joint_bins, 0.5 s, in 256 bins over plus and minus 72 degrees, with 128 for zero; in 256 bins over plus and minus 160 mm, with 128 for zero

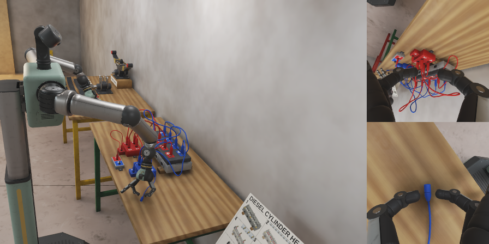R joints 87 32 -131 82 -70 2 -6, 465 -365 26, -23 -32 -92, -84 54 2, 24, tips 0 -22 129, 23 103 129, 0 20 131, -23 103 129. L joints 65 108 -83 120 -44 20 -36, 387 434 222, 34 -45 -82, 79 61 0, 31, tips 0 25 129, 23 -103 129, 0 -23 130, -23 -101 131. Torso joints 885. Base. Camera 12 -1651 1026, 42 82 -38, 90 -42 9

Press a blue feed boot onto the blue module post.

123 126 128 123 132 127 127 49 128 128 128 128 128 128 128 128 128 128 128 128 128 128 128 128 128 128 128 62 128 128 128 128 128 128 128 128 128 128 128 128 128 128 128 128
